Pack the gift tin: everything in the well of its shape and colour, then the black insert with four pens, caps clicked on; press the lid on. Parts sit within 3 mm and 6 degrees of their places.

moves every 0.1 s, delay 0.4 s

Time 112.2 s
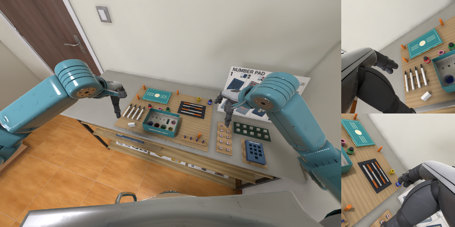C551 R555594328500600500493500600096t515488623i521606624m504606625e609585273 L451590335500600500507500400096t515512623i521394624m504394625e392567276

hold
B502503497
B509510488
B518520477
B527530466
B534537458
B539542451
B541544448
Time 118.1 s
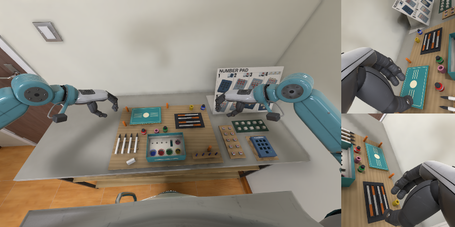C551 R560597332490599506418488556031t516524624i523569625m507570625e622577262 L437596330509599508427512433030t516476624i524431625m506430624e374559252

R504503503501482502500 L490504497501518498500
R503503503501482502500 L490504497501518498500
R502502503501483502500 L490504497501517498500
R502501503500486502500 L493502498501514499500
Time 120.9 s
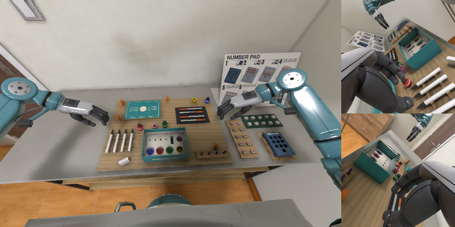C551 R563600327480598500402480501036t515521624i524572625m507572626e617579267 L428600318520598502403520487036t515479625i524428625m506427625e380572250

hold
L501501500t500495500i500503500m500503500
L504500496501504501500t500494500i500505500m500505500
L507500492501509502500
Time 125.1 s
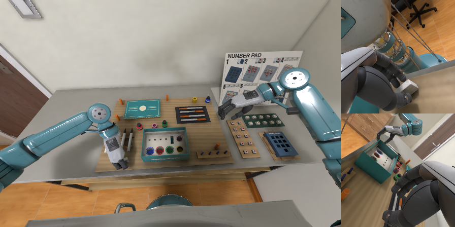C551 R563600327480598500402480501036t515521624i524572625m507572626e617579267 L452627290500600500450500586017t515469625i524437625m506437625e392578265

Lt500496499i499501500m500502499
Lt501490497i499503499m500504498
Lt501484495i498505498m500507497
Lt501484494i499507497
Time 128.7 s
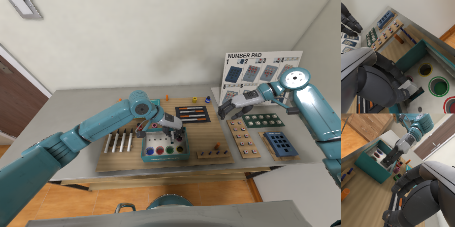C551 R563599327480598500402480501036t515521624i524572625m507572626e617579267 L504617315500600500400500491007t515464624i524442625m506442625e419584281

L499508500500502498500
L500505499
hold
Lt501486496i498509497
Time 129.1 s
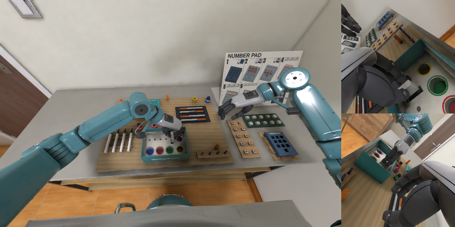C551 R563599327480598500402480501036t515521624i524572625m507572626e617579267 L504619315502600501400502493007t515464624i524442625m506442625e418585280

hold
L500500500
L500503500
L500507500
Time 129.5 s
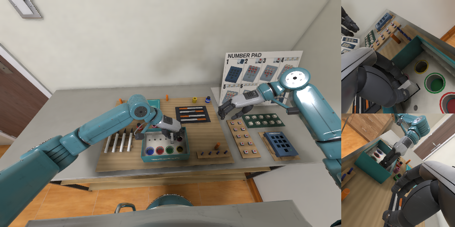C551 R563600327480598500402480501036t515521624i524572625m507572626e617579267 L504621314503600500400503494007t515464624i524442625m506442625e418585279

L500511500
L500512500
L500508500
hold
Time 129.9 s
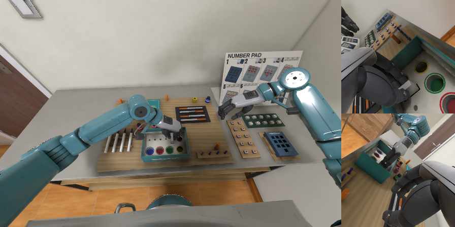C551 R563599327480598500402480501036t515521624i524572625m507572626e617579267 L504622314503600500400503494007t515465625i524443625m506443625e418586279

hold
Lt501488496i499505498m500505498
Lt500496499i500502499m500502499
Lt500501500i500499500m500499500
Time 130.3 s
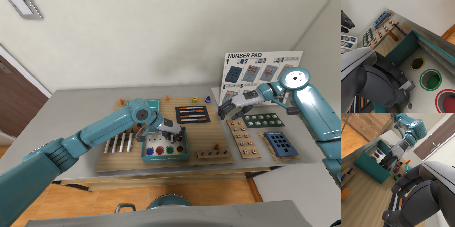C551 R563599327480598500402480501036t515521624i524572625m507572626e617579267 L504625314503600500400503494007t515465625i524443625m506443625e418587278

Lt500502500i500499500m500499500
Lt500502500i500498500m500498500
Lt500503500i500498500m500498500
Lt500505500i500496499m500496499
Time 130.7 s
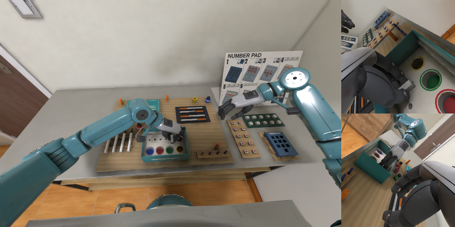C551 R563600327480598500402480501036t515521624i524572625m507572626e617579267 L504625314503600500400503494008t515465625i524442625m506442626e418587278

Lt500506500
Lt500506500i500498500m500498500
Lt500506501
hold
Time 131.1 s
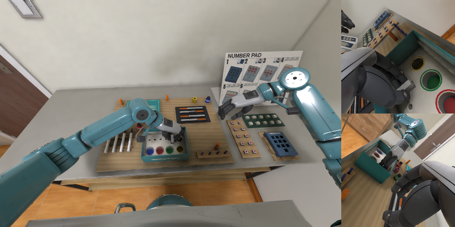C551 R563600327480598500402480501036t515521624i524572625m507572626e617579267 L504625314503600500400503494012t515466624i524439625m506439625e418587278

hold
hold
L499494500
L499486500
L500477500t500499500
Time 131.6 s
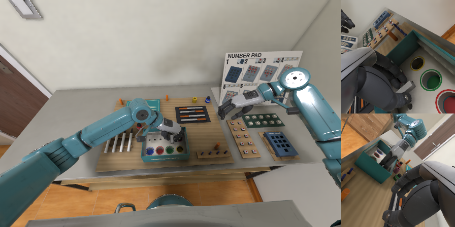C551 R563600327480598500402480501036t515521624i524572625m507572626e617579267 L504625314503600500400503494019t515471624i524437625m506437625e418587278

L501474500t500497500
L501477500t500496499
L500484500
L500491500
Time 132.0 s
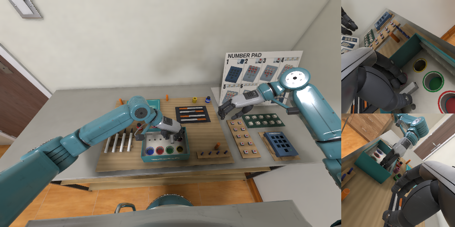C551 R563599327480598500402480501036t515521624i524572625m507572626e617579267 L504620314503600501400503494021t515473625i524437625m506437625e418585280

hold
hold
hold
Lt500501501i500498501m500501499
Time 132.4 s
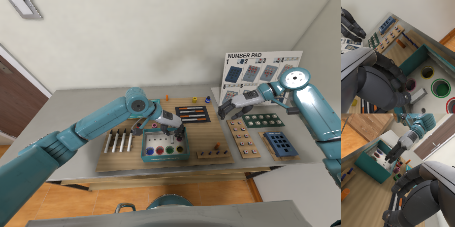C551 R563599327480598500402480501036t515521624i524572625m507572626e617579267 L504613314503600501400503494017t515469624i524437625m506437625e418582282

Lt500510502i499488502m499508494
Lt499525502i498473502m499518476
Lt500536499i496465499m499517462
Lt500534497i492469496m501509460
Li494482496m501503475
Li495493498
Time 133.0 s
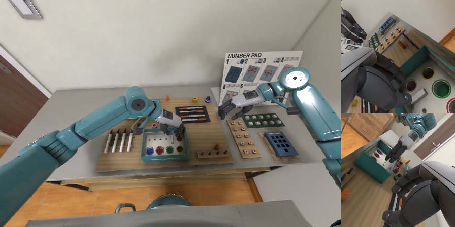C551 R563599327480598500402480501036t515521624i524572625m507572626e617579267 L504613314503600500400503494028t515478626i524425628m505446617e418582282

Lm500501494
hold
L497499502502500500500t500495501i499505501
L492497506505500501500t500489501i499510501
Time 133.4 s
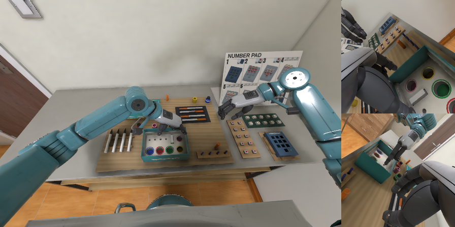C551 R563600327480598500402480501036t515521624i524572625m507572626e617579267 L504613314503600500400503494071t515511623i517395624m506457578e418582282

L485497511510500501500t500487501i500515501
L479499517514500501500t500487500i500514500
L474501520516499502500t500488500i500513500
L472500521517499502500t500487500i500514500
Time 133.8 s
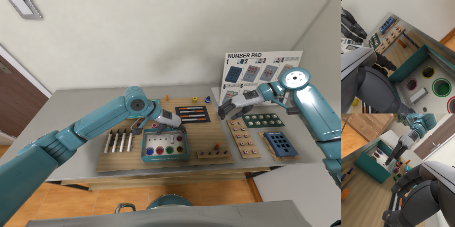C551 R563600327480598500402480501036t515521624i524572625m507572626e617579267 L502612315502600504400503494064t515507624i515400625m506457574e417582282

L473500521517499502500t500486500i500513500
L474501520517499502500t500488500i500505500
L478502517515500502500t500497500i500505500
L484504512510500501500t500498500
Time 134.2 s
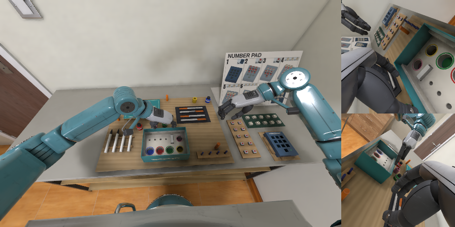C551 R563600327480598500402480501036t515521624i524572625m507572626e617579267 L492612324500597526400502494039t515492624i515417625m506457574e408581278

L491503507506500501500t500498500
L496502503i500503500
Lt500499500i500501500
Lt500497500i500503500
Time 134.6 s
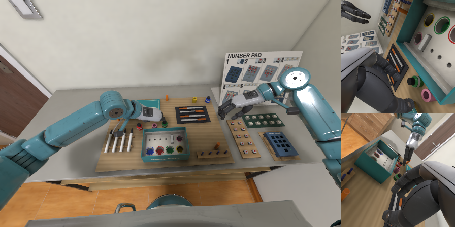C551 R563599327480598500402480501036t515521624i524572625m507572626e617579267 L483612332497589545400500494026t515483624i515426625m506457574e401580273

Lt500499500i500499500
hold
Li500499500
L501500500
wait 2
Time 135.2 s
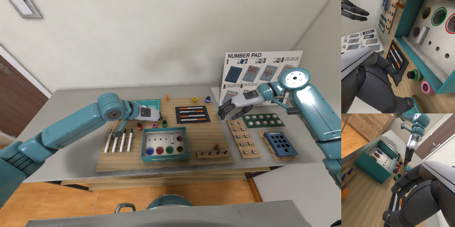C551 R563600327480598500402480501036t515521624i524572625m507572626e617579267 L481613333497588547400500493022t515479624i515427625m506457574e400580272

hold
L500510499
L499520499
L499525499
L499525500
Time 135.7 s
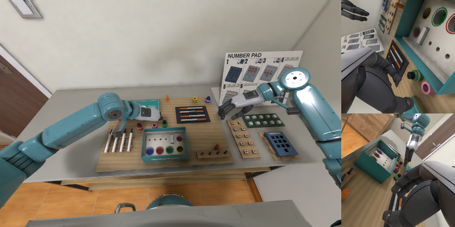C551 R563599327480598500402480501036t515521624i524572625m507572626e617579267 L482613333497588547400500493022t515479624i515427625m506457574e401580272

L500522500
L500519500
L500511500
hold
